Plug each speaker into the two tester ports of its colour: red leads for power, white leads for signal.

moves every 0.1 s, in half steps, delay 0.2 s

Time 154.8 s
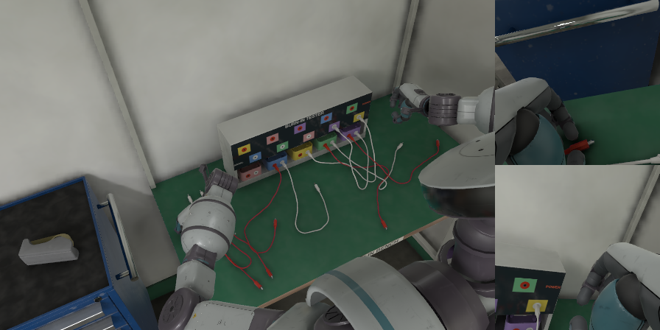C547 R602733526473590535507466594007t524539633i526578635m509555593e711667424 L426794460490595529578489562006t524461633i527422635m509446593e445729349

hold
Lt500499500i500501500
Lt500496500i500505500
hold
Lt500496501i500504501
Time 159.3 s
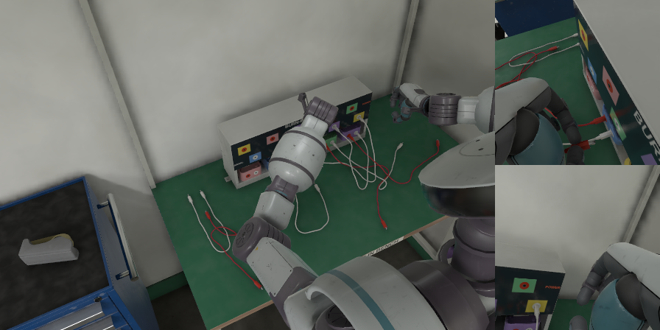C547 R602733526473590535507466594007t524539633i526578635m509555593e711667424 L520760506519589542583462542000t525454633i529431636m509444579e487723392

L528564518t502484492i503515490e500484512
L519576511t503483491i504517489e501492506
L513570506501500496500e499494506
L509552505e497488506
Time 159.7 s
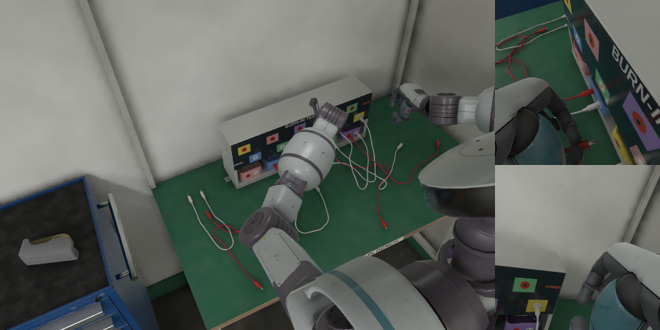C547 R602734526473590535507466594007t524539633i526578635m509555593e712666424 L529772511522588543583461539000t525454633i529431636m509444579e492719397

L506538503e497488506
L504526501e497492504
L500512500e496496501
L500504502500502500500t502487493i503514491m500499499
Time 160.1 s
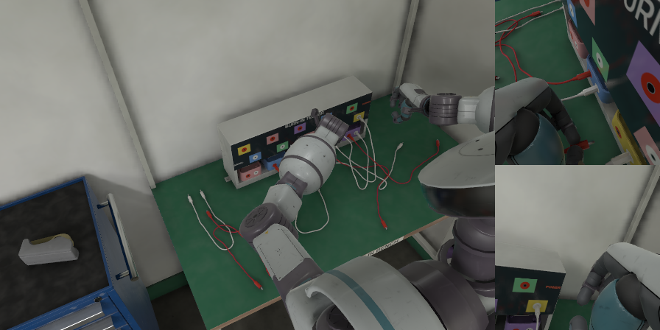C547 R602734526473590535507466594007t524539633i526578635m509555593e712666424 L531783512523587543583459539000t524454633i527431636m509444579e492717399

L500500500t502491496i502510494m500499498
Lt502493497i502509495m500500499
hold
hold
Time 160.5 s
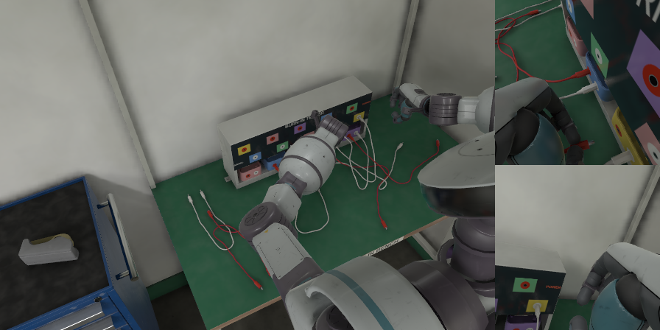C547 R602734526473590535507466594007t524539633i526578635m509555593e712667424 L531784512523587543583459538000t524454633i527431636m509444578e492717399

hold
hold
hold
hold
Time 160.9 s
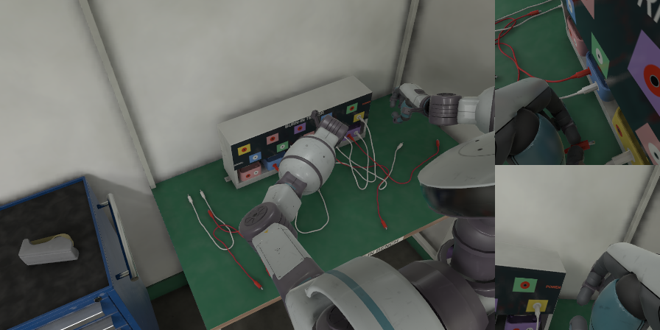C547 R602734526473590535507466594007t524539633i526578635m509555593e712667424 L531784512523587543583459538000t525454634i528431636m509444578e492717399

hold
hold
hold
L495502509504496501500
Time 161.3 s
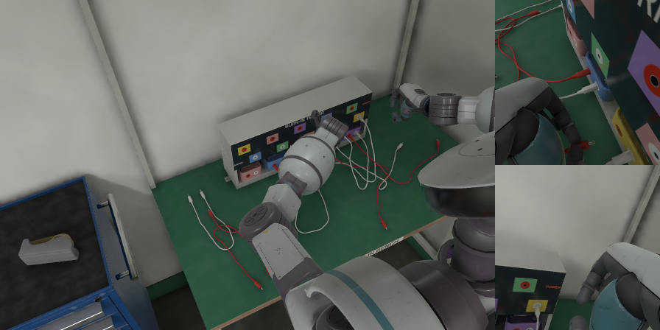C547 R602734526473590535507466594007t524539633i526578635m509555593e712667424 L531784512523587543583459538000t525454634i528431636m509444578e492717399

L491502521506492503500e507484511
L486502530508488503500e507470521
L485500534507488505500t501491496i501510494m500500501e509462525
L486504526506494503500t502490495i502511493e507470519
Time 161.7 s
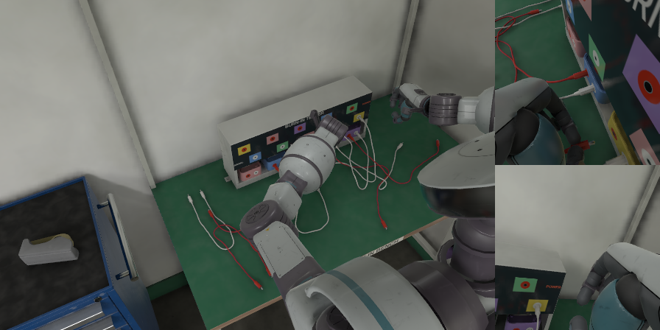C547 R602734526473590535507466594007t524539633i526578635m509555593e712667424 L530784515521586546582459540000t525454634i528431636m509444578e492716400

L491502519t502488494i503513492e506476515
L492496515t502486493i503514491e502480512
L495500507t502487494e503484510
L495500507t502490496i501512493m500500499e499484510
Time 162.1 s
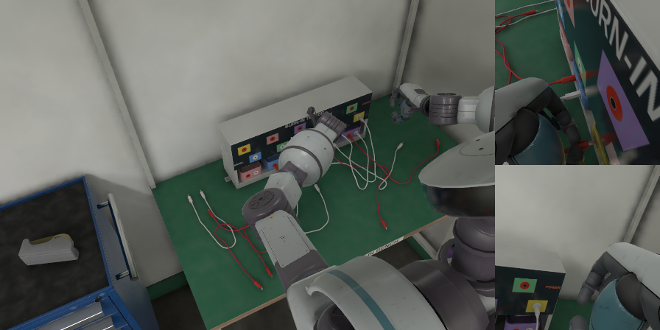C547 R602733526473590535507466594007t524539633i526578635m509555593e712666424 L527784520517585550581459542000t525454634i529431636m509444579e494709404

L495496509t502488494i500513492e499482510
Lt503487493i500515490
Lt504485492i501516489m500500501
Lt504484491i503518488
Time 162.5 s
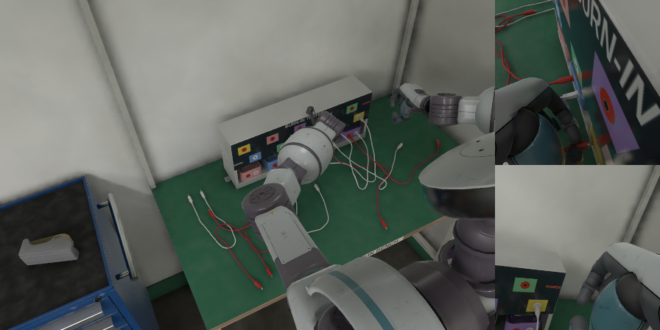C547 R602733526473590535507466594007t524539633i526578635m509555593e712666424 L527784521518585550581459542000t523454634i529431636m509444578e494706406

hold
hold
Lt505484491
hold
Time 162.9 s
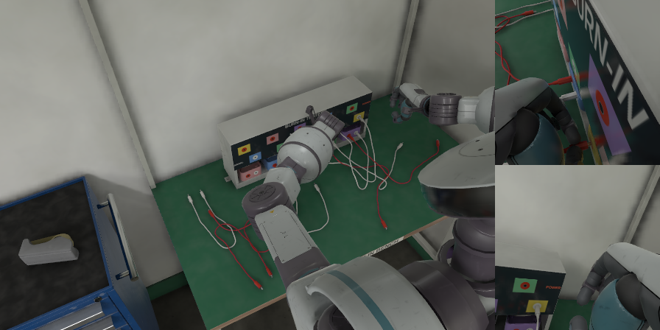C547 R602733526473590535507466594007t524539633i526578635m509555593e712666424 L526784522518585549581459542000t523454634i528431636m509444579e494705406

hold
hold
hold
L498500502500498500500
hold
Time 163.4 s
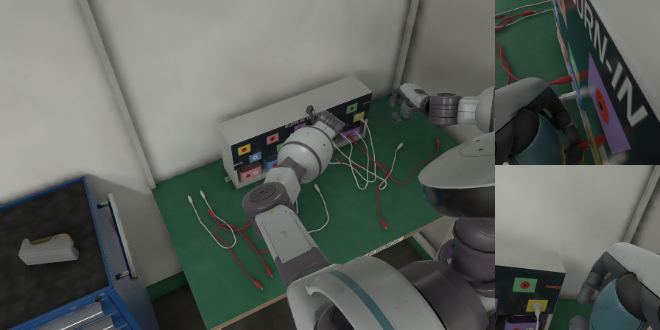C547 R602734526473590535507466594007t524539633i526578635m509555593e712666424 L527784522518585549581459542000t524454634i528431636m509444579e494705406

hold
L497500504
hold
hold
hold
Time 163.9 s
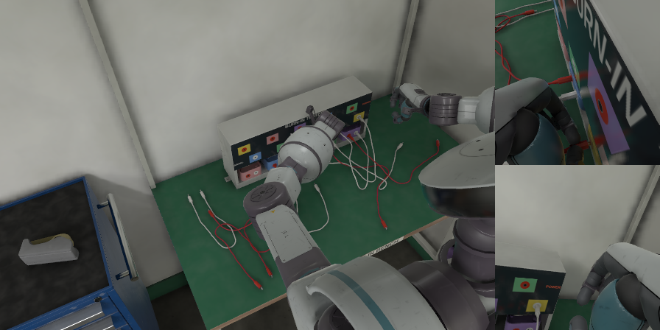C547 R602734526473590535507466594007t524539633i526578635m509555593e712666424 L527784522517585549581459543000t524454633i528431636m509444579e494705406

L495498505
L493498507
L492498511
L492500515
L492500515
L492500515
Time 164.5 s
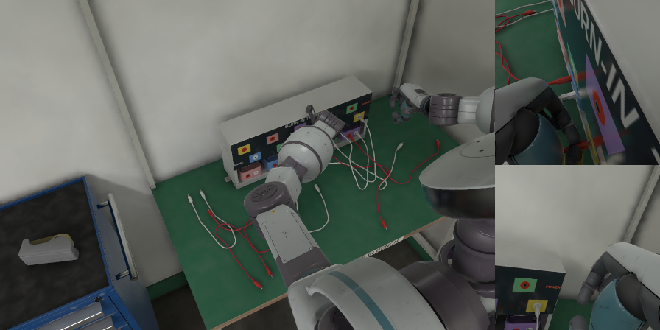C547 R602733526473590535507466594007t524539633i526578635m509555593e712666424 L526784522517585549580459543000t524454633i527431636m509444579e495705406

hold
Lt503483491i503517490
hold
hold
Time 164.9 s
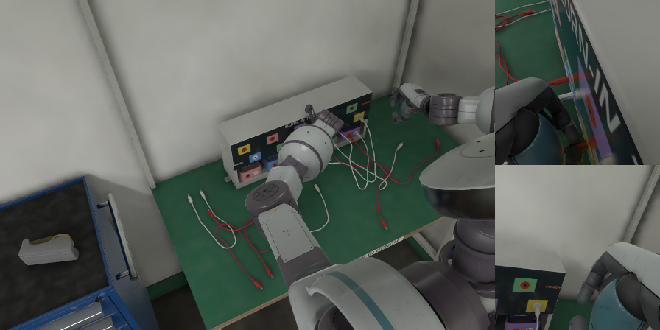C547 R602733526473590535507466594007t524539633i526578635m509555593e712666424 L526784523517585550580459543000t523454633i527431636m509444579e496705407

L500502502
hold
hold
hold
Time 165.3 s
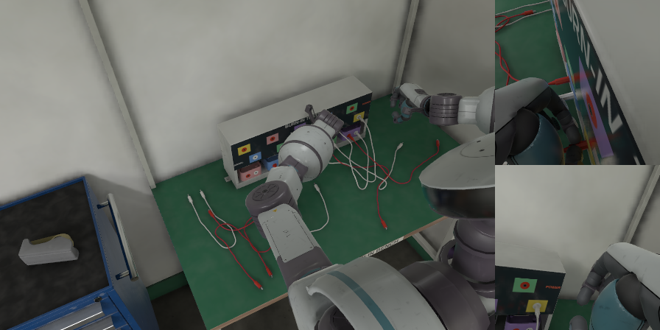C547 R602733526473590535507466594007t524539633i526578635m509555593e712666424 L526784523517585550580459543000t523453633i529431637m509444579e496705407

R500500500 L500500500500500500500
hold
hold
hold
L500500500
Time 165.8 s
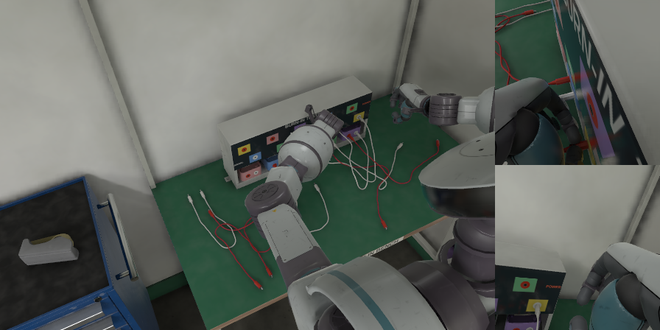C547 R602734526473590535507466594007t524539633i526578635m509555593e712666424 L526784523517585550580459543000t523453633i529431637m509444579e495705407

hold
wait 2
Lt503487493i501515491
L497500506t501495497i500506497
L492498511t499500500i498500500
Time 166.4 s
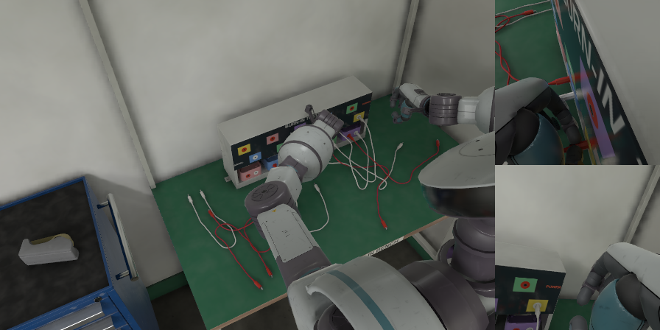C547 R602734526473590535507466594007t524539633i526578635m509555593e712666424 L526784523517585549580459543000t524454634i529431637m509444579e495705407

L492496513502502502500t500501500i497499499
Lt501501500i499499500
Lt501502500i500499500
Lt500503500i499497500
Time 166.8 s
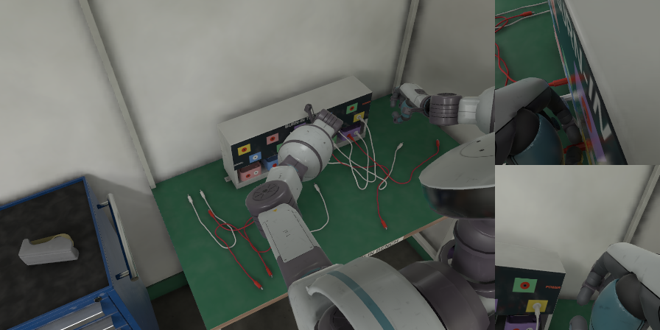C547 R602733526473590535507466594007t524539633i526578635m509555593e712666424 L525784524517585550581459543000t523455634i529430637m509444579e496705407

Lt501507501i499492500m500501503
Lt501507500i498490499m500502508
Lt501504500i499494499m500502509
Lt500501499i499497499m500500509
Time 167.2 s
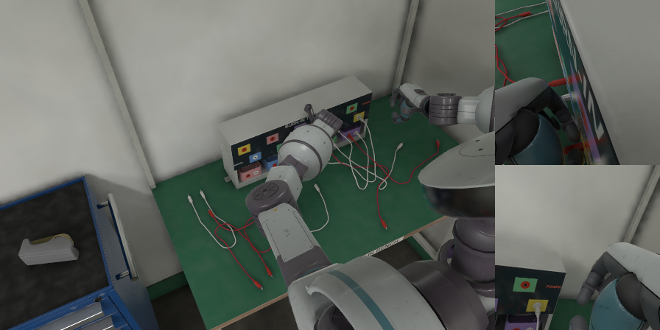C547 R602734526473590535507466594007t524539633i526578635m509555593e712666424 L525784524517585550581459542004t524460634i528425636m509445581e496705407

Li499498500m500499506
Li498498500
L498502498m500500502
L499502496i498499500
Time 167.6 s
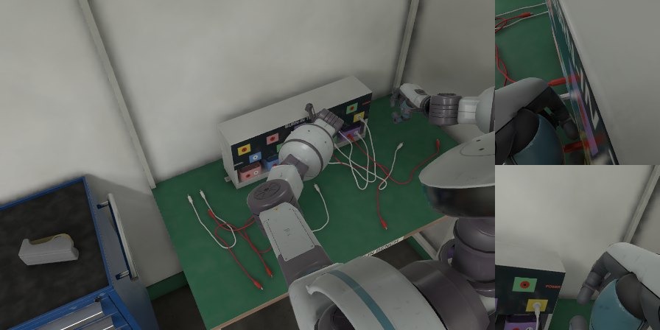C547 R602734526473590535507466594007t524539633i526578635m509555593e712666424 L526784524517585550581460542008t524462633i527422635m509446591e497704407

L499502494
L499500494
L499498494
L497492494500500498500
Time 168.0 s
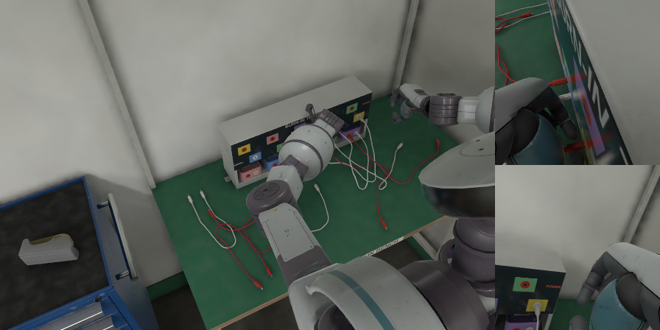C547 R602734526473590535507466594007t524539633i526578635m509555593e712666424 L526784524516585549581460542008t524462633i526422635m509446593e496705407

L499484490
L500474484i500501500
L499460476
L498448471500502502500e453486489
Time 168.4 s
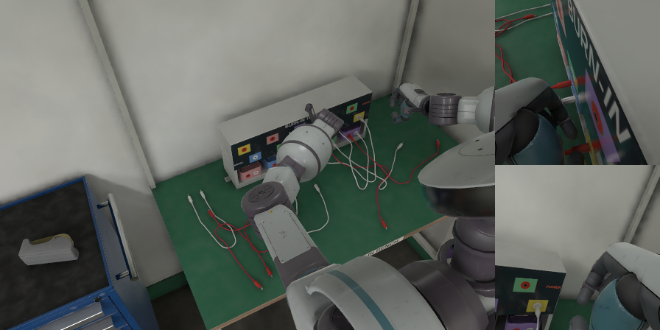C547 R602733526473590535507466594007t524539633i526578635m509555593e712666424 L525782522517585550581459542008t524462633i526421635m509446593e493705406

L487438466497504504500e443480488
L475432460497506504500e435478485
L456436453497508506500e425478475
L438440451497510510500e418476468
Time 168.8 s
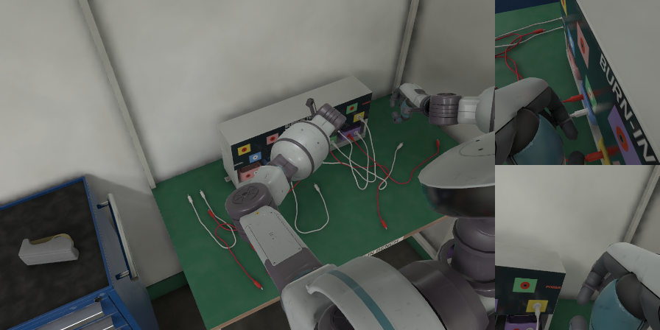C547 R602733526473590535507466594007t524539633i526578635m509555593e712666424 L524770515516586549582461541008t524462633i526422635m509446593e484703404

L419456444496514512500e409478459
L406474438496514514500e402482448
L396482435496516514500e399482439
L394486433496516514500e401480431
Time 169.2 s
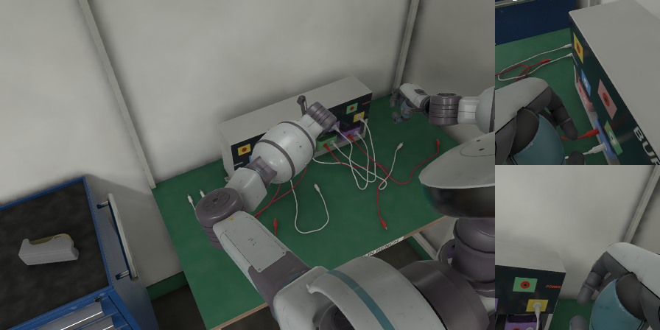C547 R602734526473590535507466594007t524539633i526578635m509555593e712666424 L513760505514587547587466536008t524462633i526422635m509446593e466698397

L393490430498516514500e405478426
L393490430498516514500e410476421
L395492431498516514500e415476417
L395494431500516516500e419476414
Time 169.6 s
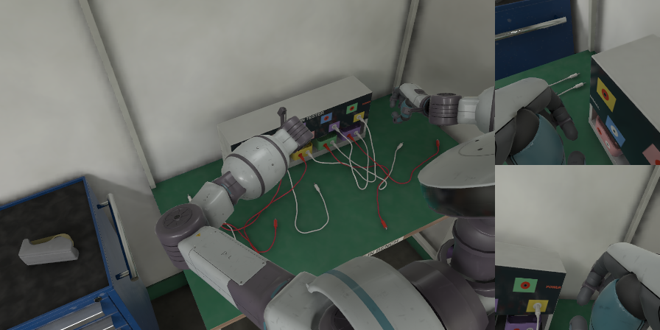C547 R602733526473590535507466594007t524539633i526578635m509555593e712666424 L488756489510589545594477524008t524462633i526422635m509446593e446694383

L395496431500516516500e424474409
L395494431500516514500e429470405
L400498435500514514500e438472407
L405504444502514514500e450478412
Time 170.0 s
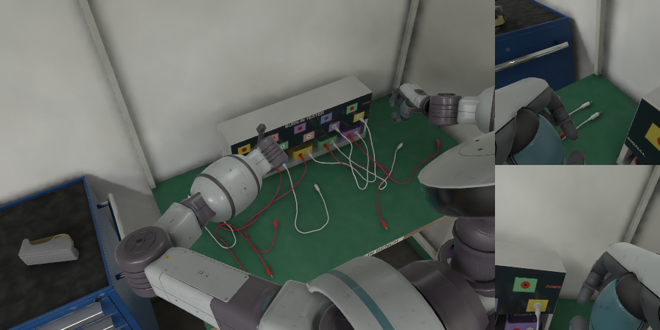C547 R602733526473590535507466594007t524539633i526578635m509555593e712666424 L465755475505590544598488513008t524462633i526422635m509446593e428689365

L413512470502514512500e465484432
L424524495503512510500e480494457
L436542527501510508500e497508490
L444552551501508506500e510516516
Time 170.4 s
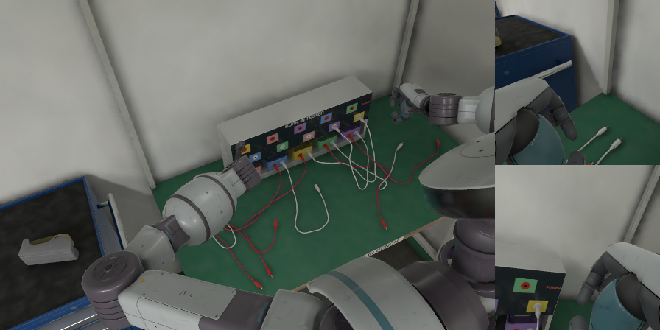C547 R602733526473590535507466594007t524539633i526578635m509555593e712666424 L446756465501590544600497502008t524462633i526422635m509446593e417684347

L457564565501506506500e523524536
L466572566e530532545
L476574559504502503500e534534545
L481574548e533536539
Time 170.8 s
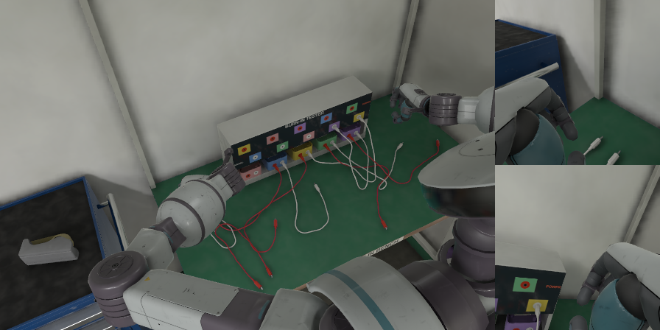C547 R602734526473590535507466594007t524539633i526578635m509555593e712666424 L435768476500590544600502497007t524462633i526422635m509446593e419687349

L485564534e528532530
L493556521e523528521
L496540512
L499524508
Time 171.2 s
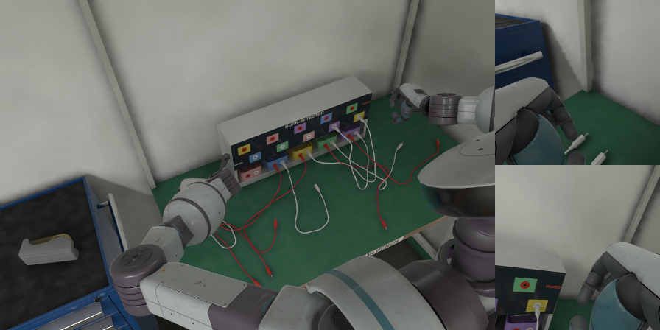C547 R602734526473590535507466594007t524539633i526578635m509555593e712666424 L431783485500589545600502496007t524462633i526422635m509446593e425694357

L499512504
hold
L500500500500500502500
hold
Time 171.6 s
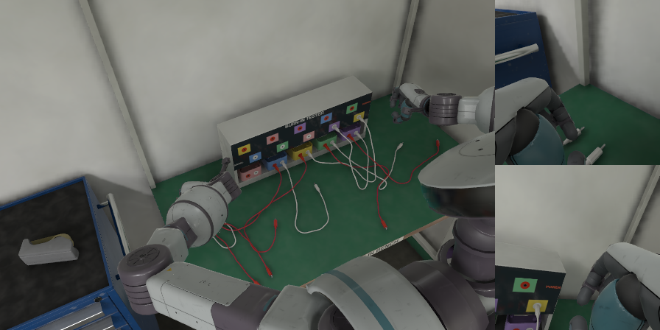C547 R602733526473590535507466594007t524539633i526578635m509555593e712666424 L430787486500589546600502496007t524462633i526422635m509446593e428697359

L502502500t500502500i500498500
L501506506
L504510515
L507518523
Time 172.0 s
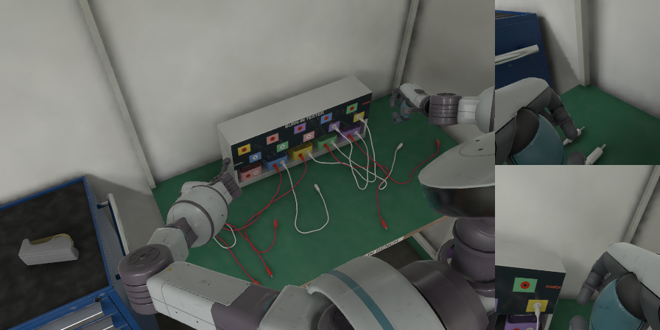C547 R602733526473590535507466594007t524539633i526578635m509555593e712666424 L430788486499589546600503496009t524463633i526421635m509446593e428697359

L509524525
L507526519
L503522510
L501516504
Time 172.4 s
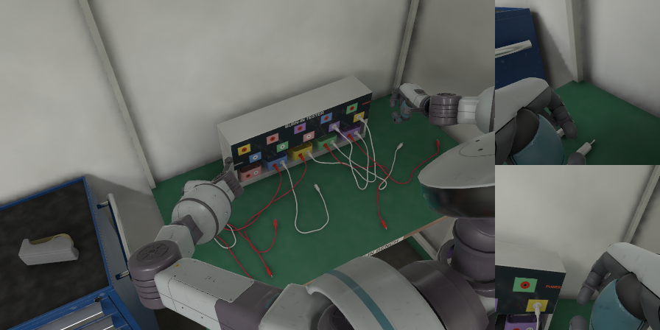C547 R602734526473590535507466594007t524539633i526578635m509555593e712666424 L432792491499589545600503496010t524464633i526420635m509446593e432700363

L498512500e505500507
hold
hold
hold
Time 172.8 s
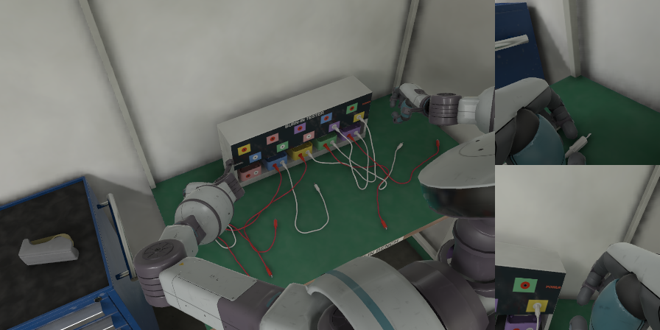C547 R602733526473590535507466594007t524539633i526578635m509555593e712666424 L432795492499589545600503496010t524464633i526420635m509446593e434701365

hold
Lt500499500i500501500
Lt500495500i500505500
hold
Li501505500
Li501505500
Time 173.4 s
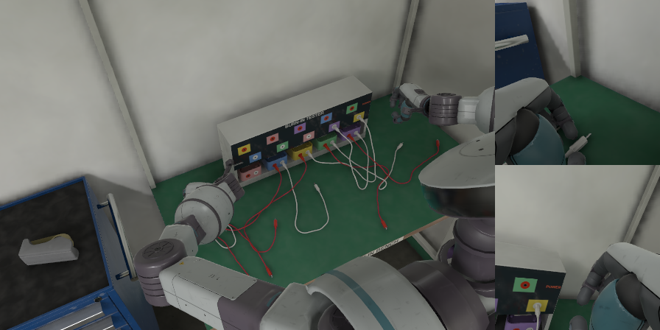C547 R602734526473590535507466594007t524539633i526578635m509555593e712666424 L432795492499589545600503496008t524462633i526422635m509446593e434701365

Lt500498500i501505500
Lt500498500i500505500
Lt500501500i499500500
Lt501496498i501504497m500500499
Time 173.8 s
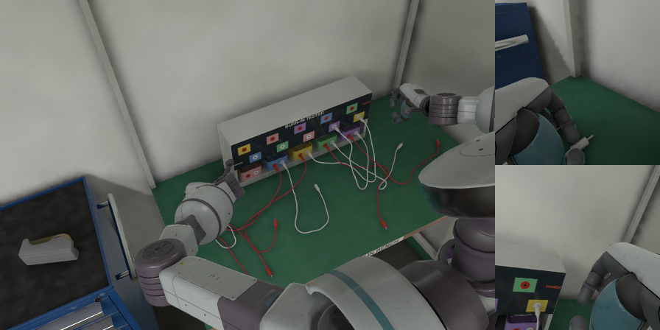C547 R602733526473590535507466594007t524539633i526578635m509555593e712666424 L432795492499589545600503496001t524458633i527428635m509446593e434701365

Lt501489495i502510494m500501496
Lt502485493i503514492
Lm500500496
Lt502485493i503515492m500500496
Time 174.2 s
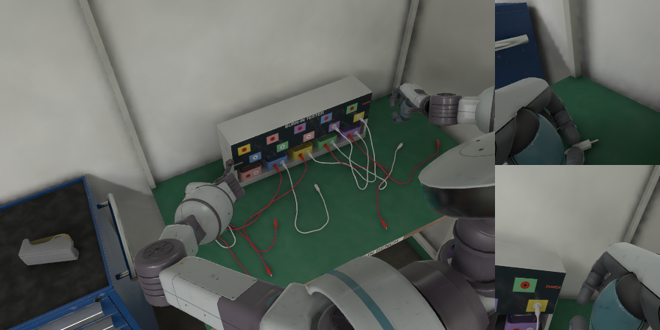C547 R602734526473590535507466594007t524539633i526578635m509555593e712666424 L432795492499589545600503496000t525456632i528431634m509446591e434701365

Lm500500496
Lm500500496
Lt502485492m500500496
hold
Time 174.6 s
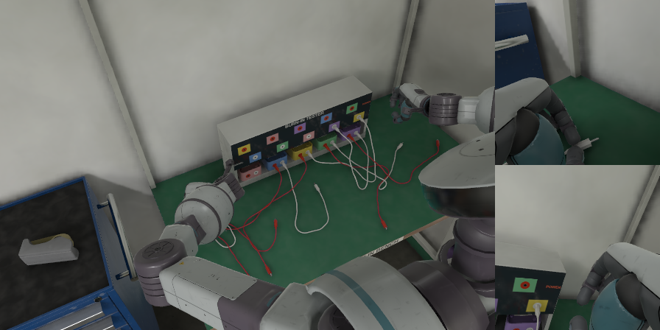C547 R602733526473590535507466594007t524539633i526578635m509555593e712666424 L432795492499589545600503496000t525455632i527432635m509446586e434701365

Lm500500497
L500496500
L500494500m500499498
L500488498
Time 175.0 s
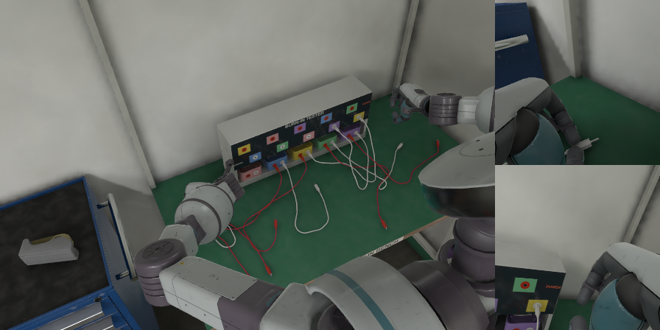C547 R602733526473590535507466594007t524539633i526578635m509555593e712666424 L432795492499589545600503496000t525456632i527432635m509446581e434701365

L503484494m500498498
L508476483500498500500
L515472468
L523470449498498500500e469484463
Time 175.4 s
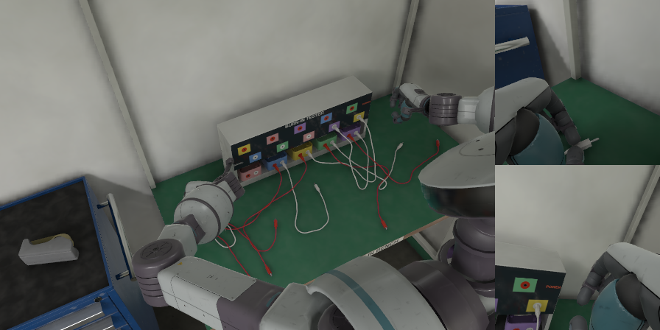C547 R602734526473590535507466594007t524539633i526578635m509555593e712666424 L432793491499589546600503496000t525456632i527432635m509445579e433700364

L532472432498498498500e464482455
L541476421499496496500e467486451
L548478420497496494500e472492454
L558478435495492491500e484496471
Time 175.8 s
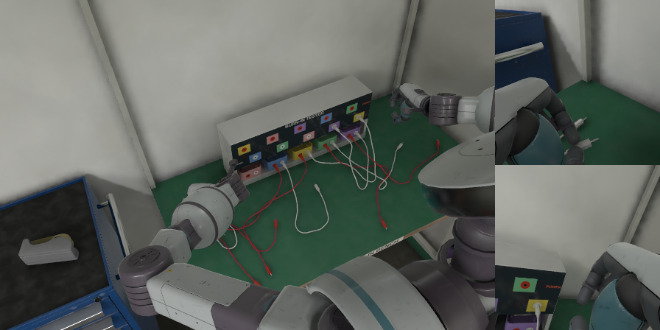C547 R602734526473590535507466594007t524539633i526578635m509555593e712666424 L437786481499589545600503498000t525455632i527432635m509444578e427697357

L562474458493490489500e497498494
L570464494494486485500e511498522
L574454520493482481500e522496545
L579446541493480477500e532496563
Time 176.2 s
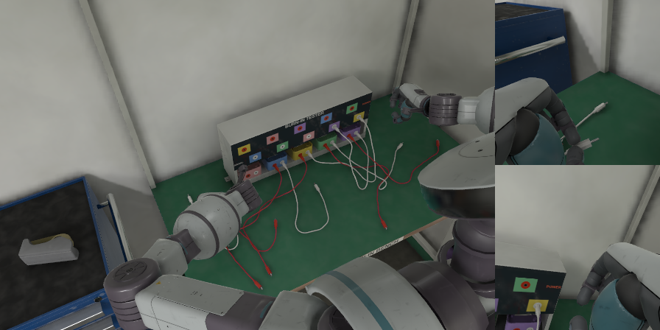C547 R602733526473590535507466594007t524539633i526578635m509555593e712666424 L448781467501590544600498503000t525455632i527432635m509444578e423696350

L579438554493478475500e538496572
L580438560494476473500e546496575
L581448558494476473500e550500574
L577468555497480475500e550508564
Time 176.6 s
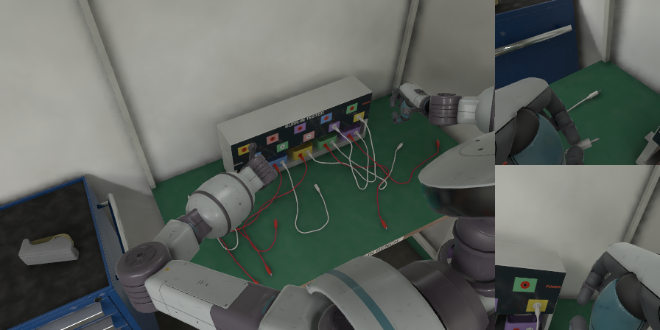C547 R602733526473590535507466594007t524539633i526578635m509555593e712666424 L464770474509591541597483517000t525455632i527432635m509444578e429695361

L568492548499482478500e549516553
L555520540501486482500e545522539
L542538532500490488500
L529562520501494492500
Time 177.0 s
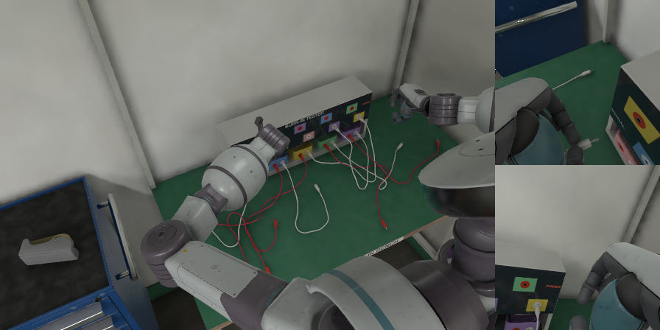C547 R602734526473590534507466594007t524539633i526578635m509555593e712667424 L480763485519589541588467533000t525455632i527432635m509444578e439697375

L520572515503496494500
L513570510e523530505
L511556508500498498500
L507540505
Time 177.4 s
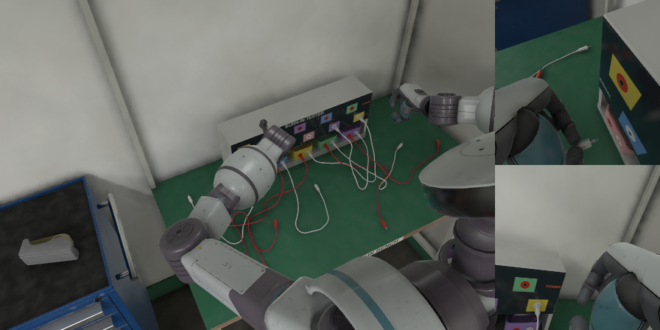C547 R602734526473590535507466594007t524539633i526578635m509555593e712666424 L487774491523588542584461537000t525455632i527432635m509444578e447704379

L504528503
L502512502
hold
hold
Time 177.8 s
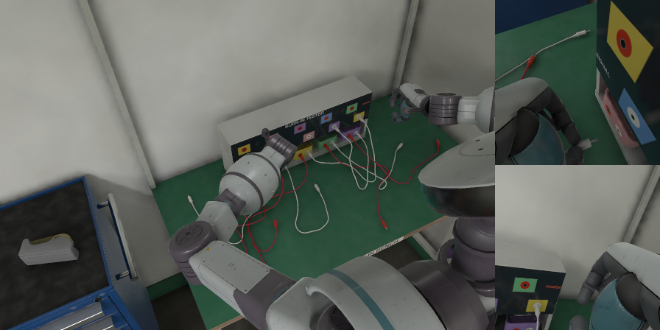C547 R602734526473590535507466594007t524539633i526578635m509555593e712666424 L489784492523588542583460538000t525455632i527432635m509444578e451707380

hold
hold
hold
hold
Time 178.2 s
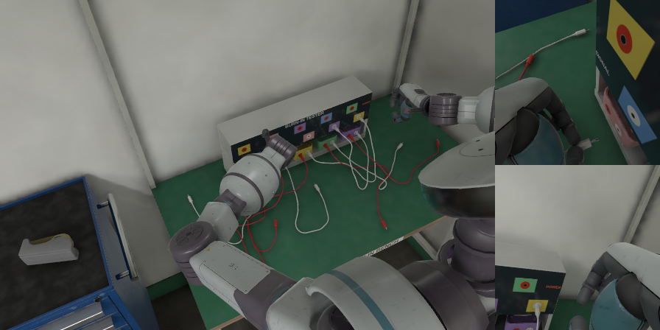C547 R602733526473590535507466594007t524539633i526578635m509555593e712666424 L489784492523588542583460538000t525455632i527432635m509444578e451708380

hold
hold
hold
hold
